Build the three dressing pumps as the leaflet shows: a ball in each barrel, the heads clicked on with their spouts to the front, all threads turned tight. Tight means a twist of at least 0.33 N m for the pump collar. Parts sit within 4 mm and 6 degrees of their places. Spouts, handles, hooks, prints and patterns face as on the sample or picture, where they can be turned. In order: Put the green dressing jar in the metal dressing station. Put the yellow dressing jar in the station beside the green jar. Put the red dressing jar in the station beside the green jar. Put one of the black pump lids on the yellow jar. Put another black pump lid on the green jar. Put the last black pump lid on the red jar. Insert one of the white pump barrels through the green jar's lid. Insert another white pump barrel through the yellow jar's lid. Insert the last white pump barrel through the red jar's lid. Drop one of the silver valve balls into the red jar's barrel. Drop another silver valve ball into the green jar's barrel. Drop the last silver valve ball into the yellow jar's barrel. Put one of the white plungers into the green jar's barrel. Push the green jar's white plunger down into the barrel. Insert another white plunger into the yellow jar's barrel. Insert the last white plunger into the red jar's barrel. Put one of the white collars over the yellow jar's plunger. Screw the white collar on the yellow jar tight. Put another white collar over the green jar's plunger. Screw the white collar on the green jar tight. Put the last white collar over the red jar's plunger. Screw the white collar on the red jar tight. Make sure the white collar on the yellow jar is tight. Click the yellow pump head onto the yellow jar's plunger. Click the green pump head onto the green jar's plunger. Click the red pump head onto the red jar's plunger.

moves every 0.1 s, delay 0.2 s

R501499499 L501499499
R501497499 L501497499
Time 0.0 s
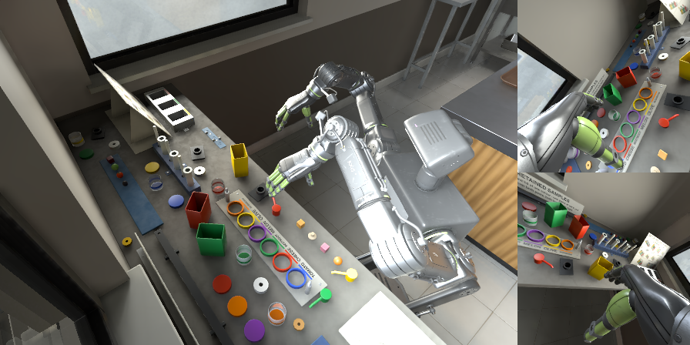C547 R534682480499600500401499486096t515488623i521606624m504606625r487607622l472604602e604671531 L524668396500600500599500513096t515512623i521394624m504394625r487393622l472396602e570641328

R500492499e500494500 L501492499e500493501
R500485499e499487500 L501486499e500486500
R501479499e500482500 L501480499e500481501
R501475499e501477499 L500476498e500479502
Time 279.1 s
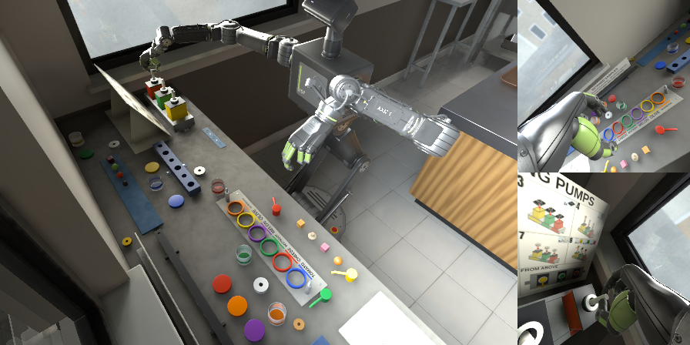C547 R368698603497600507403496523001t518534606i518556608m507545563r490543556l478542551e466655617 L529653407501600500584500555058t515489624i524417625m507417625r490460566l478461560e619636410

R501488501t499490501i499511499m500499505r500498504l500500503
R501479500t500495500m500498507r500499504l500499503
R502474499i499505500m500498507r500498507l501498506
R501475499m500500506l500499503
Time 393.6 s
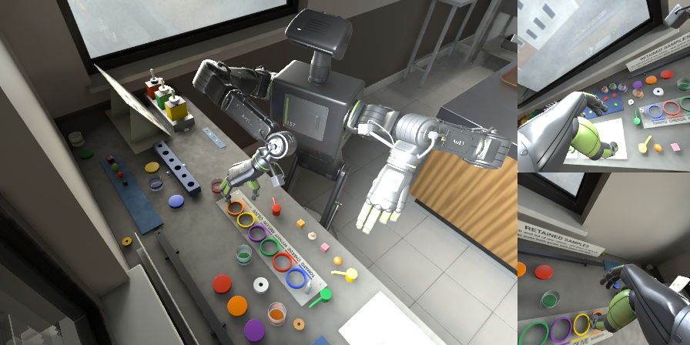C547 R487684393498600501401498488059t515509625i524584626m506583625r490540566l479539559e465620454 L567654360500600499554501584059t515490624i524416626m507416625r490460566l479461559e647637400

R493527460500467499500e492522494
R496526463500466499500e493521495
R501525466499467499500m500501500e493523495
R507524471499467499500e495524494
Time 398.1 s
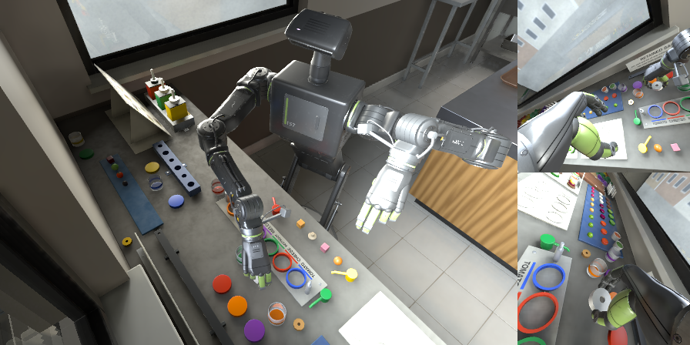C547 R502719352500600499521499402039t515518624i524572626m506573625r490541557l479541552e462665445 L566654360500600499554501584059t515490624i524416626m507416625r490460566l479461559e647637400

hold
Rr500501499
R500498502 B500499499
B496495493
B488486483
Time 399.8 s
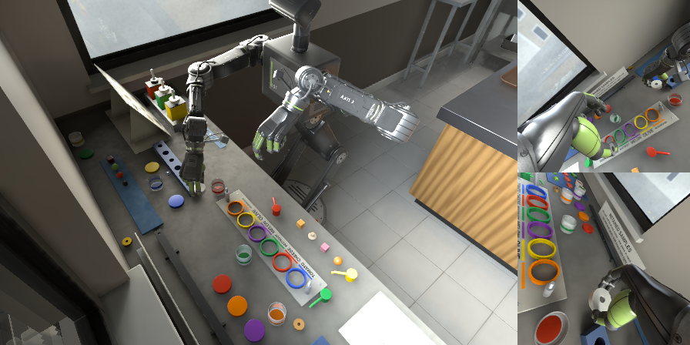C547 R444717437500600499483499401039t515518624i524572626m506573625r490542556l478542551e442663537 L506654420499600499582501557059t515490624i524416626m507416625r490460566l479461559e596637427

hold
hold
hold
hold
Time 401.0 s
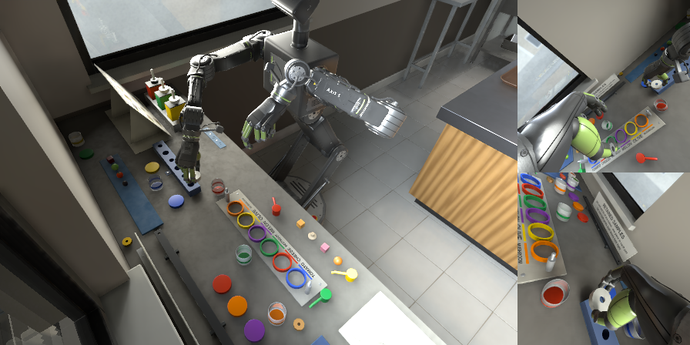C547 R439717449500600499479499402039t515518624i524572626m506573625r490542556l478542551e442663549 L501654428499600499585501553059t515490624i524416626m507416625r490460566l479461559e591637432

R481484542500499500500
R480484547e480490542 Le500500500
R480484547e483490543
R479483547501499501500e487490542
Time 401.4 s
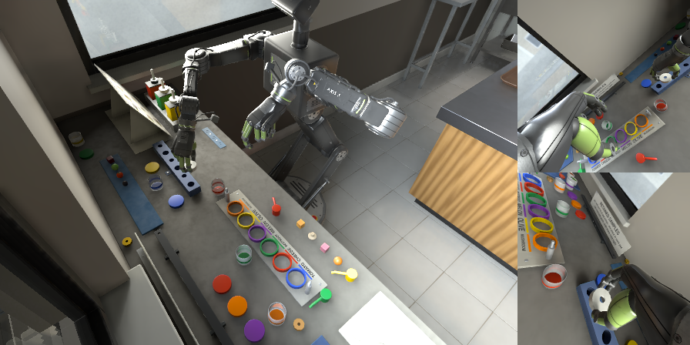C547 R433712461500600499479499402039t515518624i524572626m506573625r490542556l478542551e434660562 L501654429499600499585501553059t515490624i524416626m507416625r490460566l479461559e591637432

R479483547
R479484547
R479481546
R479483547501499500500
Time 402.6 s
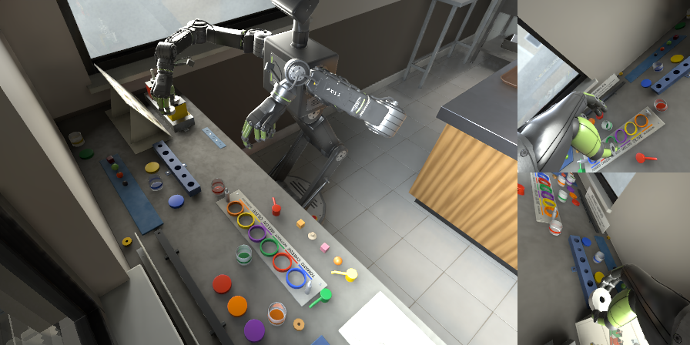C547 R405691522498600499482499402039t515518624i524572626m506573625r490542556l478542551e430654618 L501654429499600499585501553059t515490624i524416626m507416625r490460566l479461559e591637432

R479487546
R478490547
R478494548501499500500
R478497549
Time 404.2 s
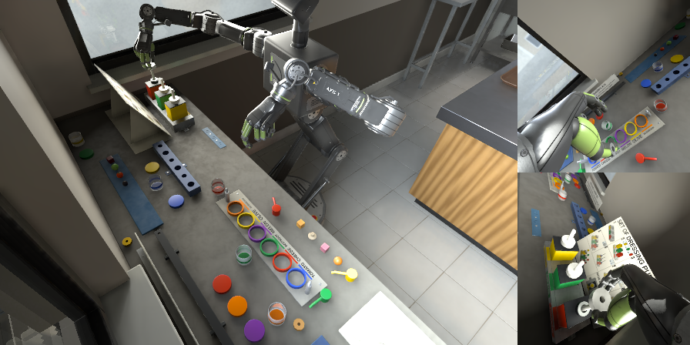C547 R369686601495600500485500401039t515518624i524572626m506573625r490542556l478542551e441655642 L500654429499600499585501553059t515490624i524416626m507416625r490460566l479461559e591637432

hold
R501499500
hold
hold
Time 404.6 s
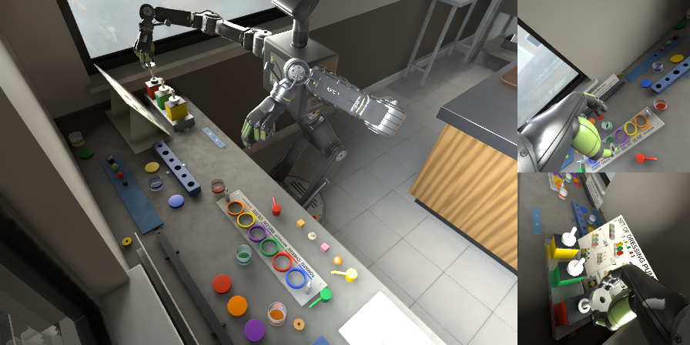C547 R369686602495600501485500401039t514518624i524572625m506573625r490543556l478542551e441655642 L500654429499600499585501553059t515490624i524416626m507416625r490460566l479461559e591637432

hold
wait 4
R502498499
hold
R502498499t503523495
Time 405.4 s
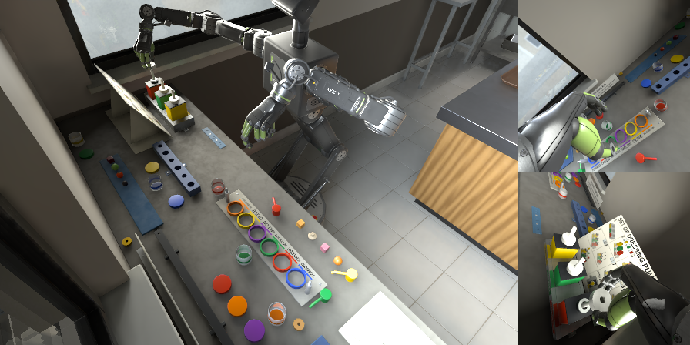C547 R369686602495600501485500401039t514518624i524572625m506573625r490543556l478542551e441655642 L500654429499600499585501553059t515490624i524416626m507416625r490460566l479461559e591637432

hold
hold
R501503502499500498500
R501506503499500496500
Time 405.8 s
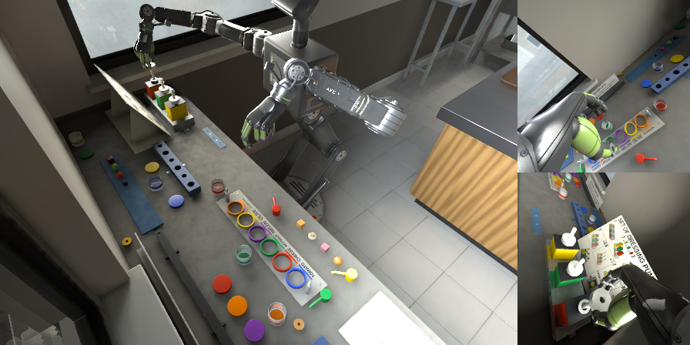C547 R369686601495600501485500401039t515518624i524572625m506573625r490543556l478542551e442655642 L500654429499600499585501553059t515490624i524416626m507416625r490460566l479461559e591637432

R501505501499500497500
R501503500
R501501500
R501501501
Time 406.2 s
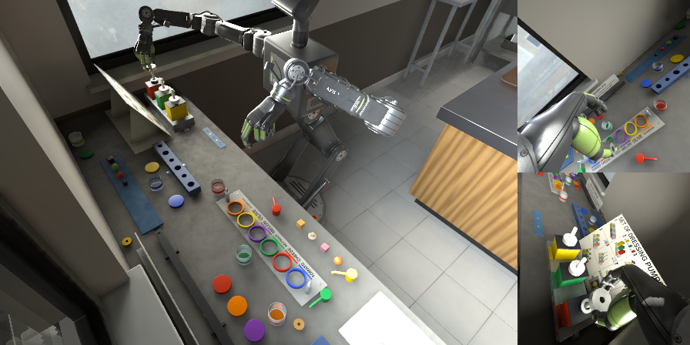C547 R369688602499600499485499401039t515518624i524572625m506573625r490543556l478542551e441655641 L500654429499600499585501553059t515490624i524416626m507416625r490460566l479461559e591637432

R502503501
R502505500
R501506500
R501506500
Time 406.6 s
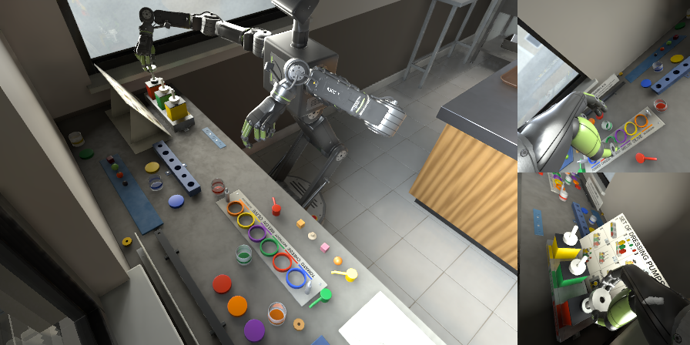C547 R369690602499600499485499401039t515518624i524572625m506573625r490543556l478542551e441656642 L500654429499600499585501553059t515490624i524416626m507416625r490460566l479461559e591637432

R501505500
R502504500
R502503500
hold
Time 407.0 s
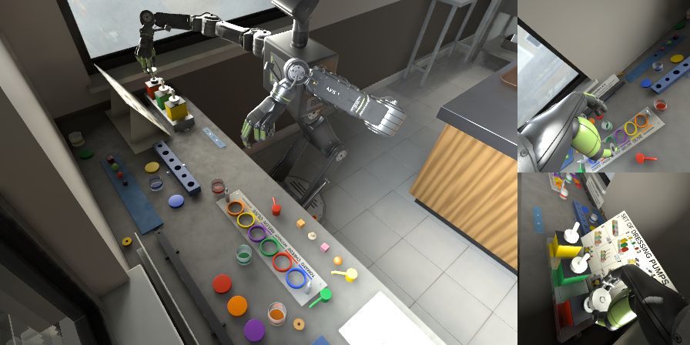C547 R369693602498600500485499401039t515518624i524572625m506573625r490543556l478542551e441657642 L500654429499600499585501553059t515490624i524416626m507416625r490460566l479461559e591637432

hold
hold
hold
R501504500
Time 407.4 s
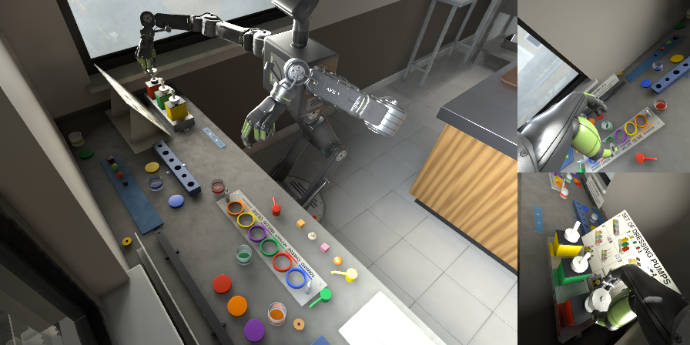C547 R369694602499600500485499401039t515518624i524572625m506573625r490543556l478542551e441657642 L500654429499600499585501553059t515490624i524416626m507416625r490460566l479461559e591637432

R501510500
R501514500
R501515500
R501514500
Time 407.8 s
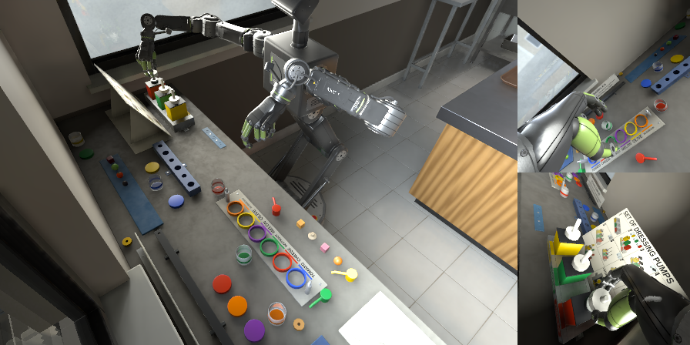C547 R369697602499600499485499401039t515518624i524572625m506573625r490543556l478542551e441658642 L500654429499600499585501553059t515490624i524416626m507416625r490460566l479461559e591637432

R501512500
R502506500
hold
hold
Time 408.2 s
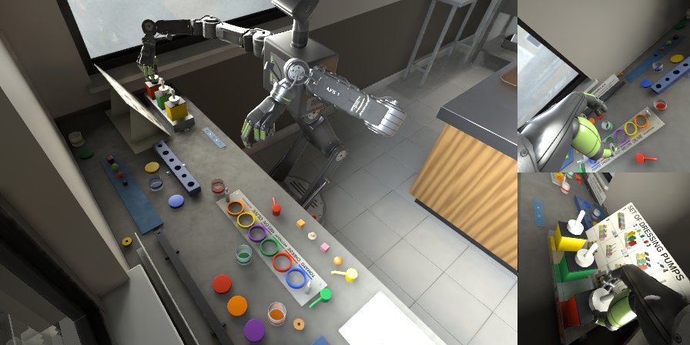C547 R369703602499600499485499401039t515518624i524572625m506573625r490543556l478542551e442660643 L500654429499600499585501553059t515490624i524416626m507416625r490460566l479461559e591637432

hold
R501500500500512500500t501526494i499487497m500488496
R501501500500525500500t501527493m500487496
R501501500501535500500t502527493i498487497
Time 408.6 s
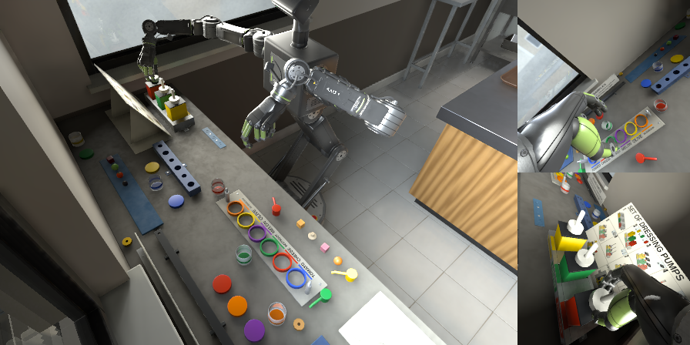C547 R369703602498600499483499401039t515518624i524572625m506573625r490543556l478542551e442660643 L500654429499600499585501553059t515490624i524416626m507416625r490460566l479461559e591637432

R500501500501540500500
R500501500500542500500
R500501500500542501500
R500501501500542501500
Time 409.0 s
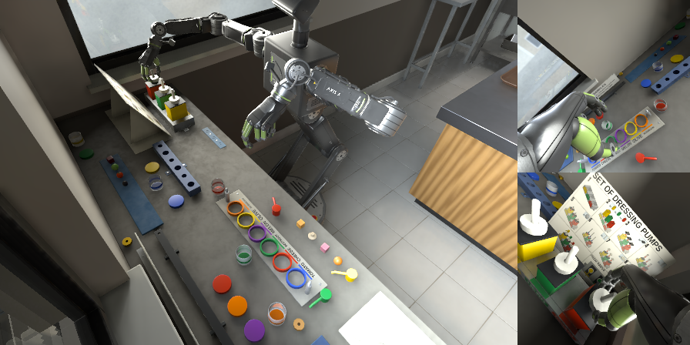C547 R368703601499600501435500424039t513518624i524572625m507573625r490543556l478542551e449660652 L501654429499600499585501553059t515490624i524416626m507416625r490460566l479461559e591637432

R500501501500543500500
R500501501501545500500e492498493
R499501501501548500500t505527494
R499501501501551501500
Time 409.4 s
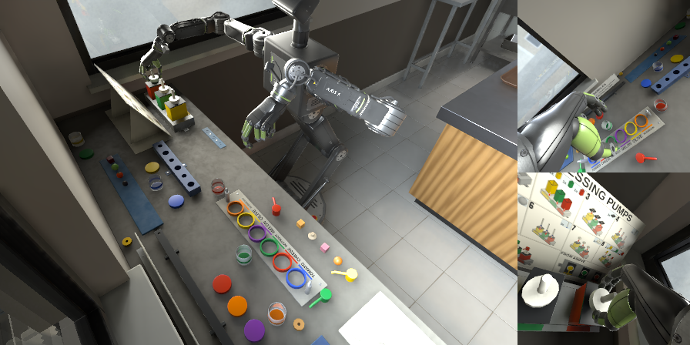C547 R368703601500600501403500477039t513518624i523572625m507573625r490543556l478542551e452659655 L501654429499600499585501553059t515490624i524416626m507416625r490460566l479461559e591637432

R500501501501553501500e475498471 Le500502500
R500501501501554501500
R500500501501554500500
R500500502501554500500
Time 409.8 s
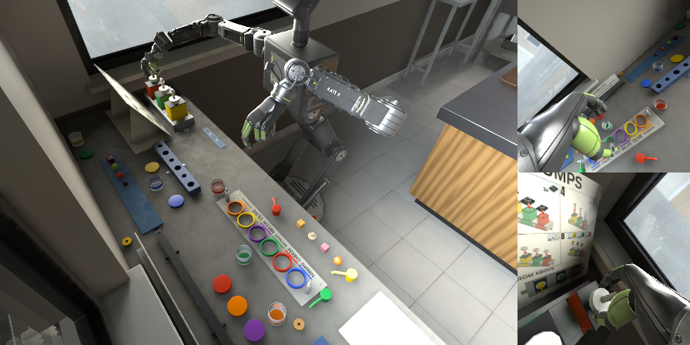C547 R368703602500600501414500550039t515518624i523572625m506573625r490543556l478542551e444659646 L501654429499600499585501553059t515490624i524416626m507416625r490460566l479461559e591637432

R500500502501553501500
R501501501501552501500e480498455
R502501501500547500500e485487457 Le500500500
R502500501500539500500e489483462
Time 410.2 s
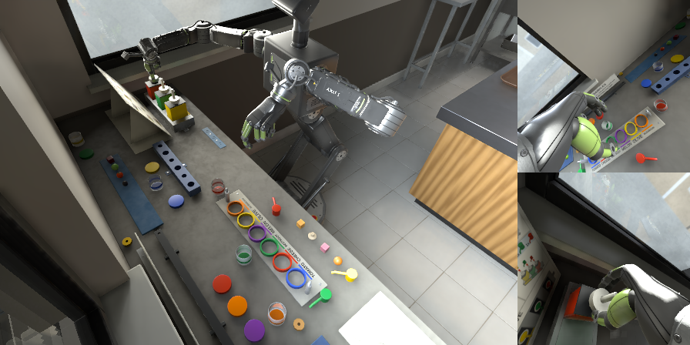C547 R368704602501600500475500597039t515518625i523571625m506573625r490543556l478542551e433659628 L500654429499600499585501553059t515490624i524416626m507416625r490460566l479461559e591637432

R502499501501528500500t501517497i499492499m500492498e493487470
R501498500501514500500t500503500i500499500m500499500
R501497499500500500500t499498500i500502500m500502500
R502498499500486500500t500496500i500503500m500503500e504493512
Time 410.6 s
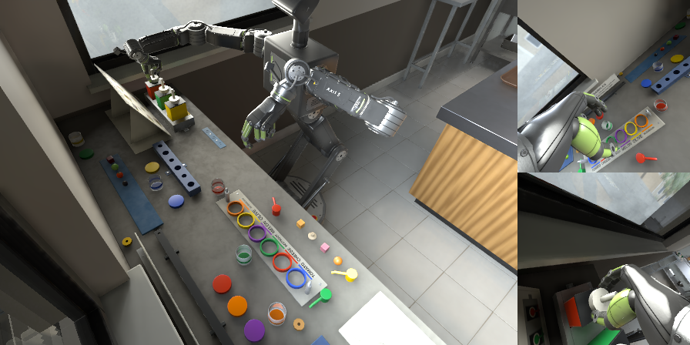C547 R368704602502600500525499597040t515518625i524572626m507573625r490543556l478542551e428654613 L500654429499600499585501553059t515490624i524416626m507416625r490460566l479461559e591637432

R502498499500474500500t500493500i500508500m500507500r500499501l500499501
R502498500500462500500t500492500i500511500m500510500r500500503
R502497500499455500500t500496500i500508500m500507500r500499504l500499504
R502499500499452499500i500502500m500502500r500497505
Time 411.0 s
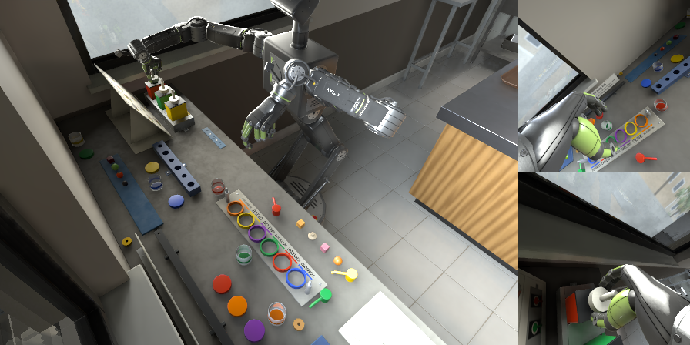C547 R368704601502600501498499600051t515512625i524579626m507579625r490542557l478541551e430651618 L501654429499600499585501553059t515490624i524416626m507416625r490460566l479461559e591638432

R502499500499452499500r500498506l501499506
R502499500500452500500t500501500l501500503e522504539
R502499500500452500500r500501503l500500503
R503499500499452499500r500500502l500500502
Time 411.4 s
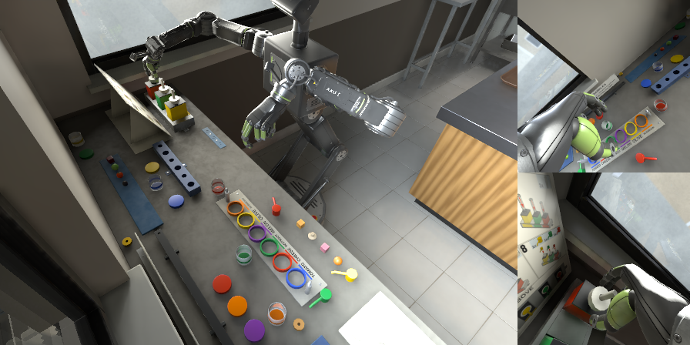C547 R368703602501600501432500573059t515510625i524583626m506583625r490540563l478540557e438652636 L501654429499600499585501553059t515490624i524416626m507416625r490460566l479461559e591637432

R502499501499452499500
R502499501499453500500
R502499502499454500500
R501499502499457499500l501499501
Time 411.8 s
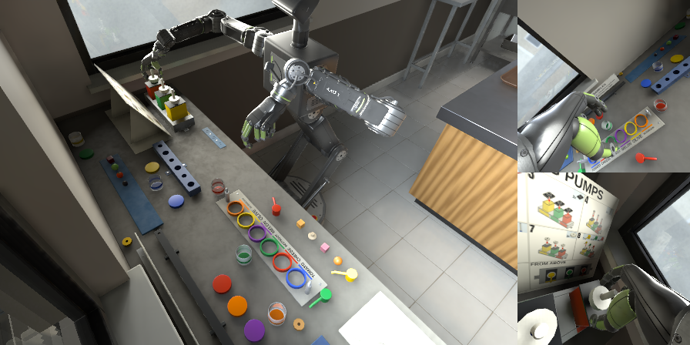C547 R369703602500600502400500509058t515510625i524583626m506583625r490540566l478540559e448655650 L501654429499600499585501553059t515490624i524416626m507416625r490460566l479461559e591637432

R500499502499459499500
R500499501499459500500
R501499501499459500500
R501498501500459500500e487495486
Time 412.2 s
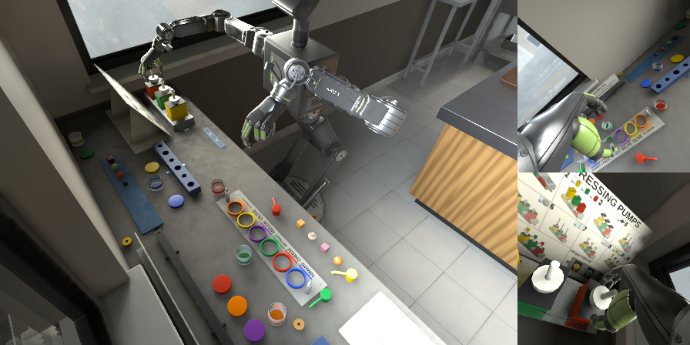C547 R369703602500600501415500447058t515510625i524583626m506583625r490540566l479539560e453657655 L500654429499600499585501553059t515490624i524416626m507416625r490460566l479461559e591637432

R501498502500457500500
R501498501499458500500
R501499500499464500500
R501498499500473501500
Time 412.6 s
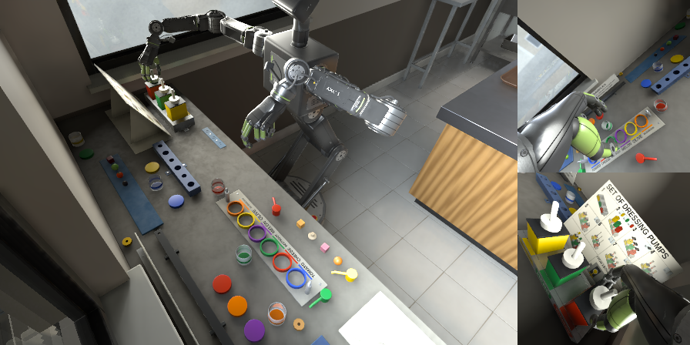C547 R369703603499600500462500407058t515510625i524583626m506583625r490540566l479539560e448655650 L500654429499600499585501553059t515490624i524416626m507416625r490460566l479461559e591637432

R502498500500486501500
R502498501500496500500
hold
hold
